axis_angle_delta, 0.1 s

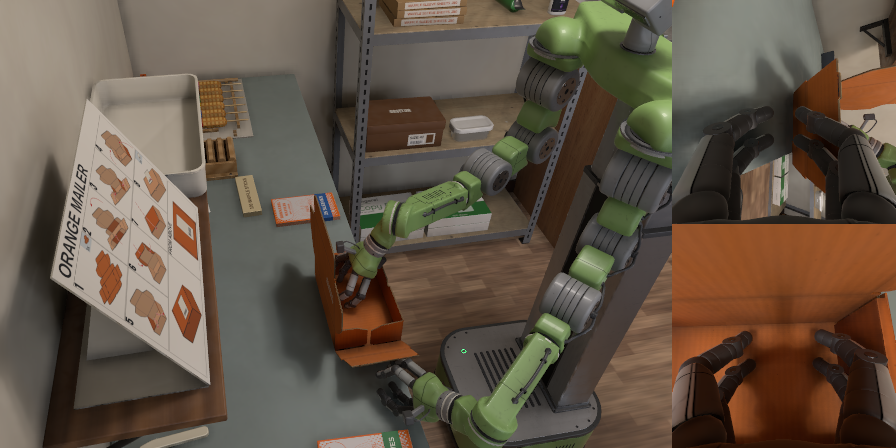R 631 18 808, 53 0 -85, 2 -100 1, 69, tips 19 -43 147, 18 42 147, -18 43 146, -18 -43 147. L 581 308 823, 54 -74 -41, 2 -47 88, 24, tips 19 20 147, 18 -20 147, -18 -20 146, -18 20 147. Base. Camera 857 988 1889, -16 -74 -66, -98 19 3

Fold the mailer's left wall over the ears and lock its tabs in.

right position: -0.1 -0.1 -1.1; rotation: -0.97 0.22 -0.11 1.4; gripper: 7.0; thumb: 0.0 0.0 0.0; index: 0.0 0.0 0.0; middle: 0.0 0.0 0.0; ring: 0.0 -1.1 0.1
left position: 2.9 -0.6 1.1; rotation: 0.34 0.78 0.53 0.1; gripper: 2.9; thumb: 0.0 0.3 0.0; index: 0.0 -0.3 0.0; middle: 0.0 -0.3 0.0; ring: 0.0 0.3 0.0
